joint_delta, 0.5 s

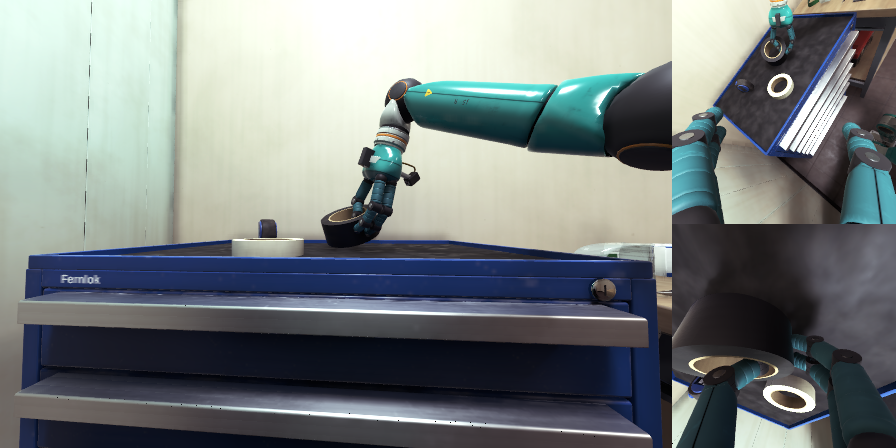R joints 108 35 -42 69 -97 98 26, 613 -6 50, 9 34 -94, -87 -43 -24, 10, tips 0 -14 145, 12 13 146, -12 13 146. L joints -2 96 100 126 -54 93 -97, 291 284 264, 64 -41 -65, -75 -50 -43, 126, tips 0 75 145, 12 -74 147, -12 -74 147. Torso joints 398. Camera 187 7 40, 100 8 3, 8 -100 0

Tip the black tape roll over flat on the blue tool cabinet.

R447505560468572474604490t500527485i500478489m500478489
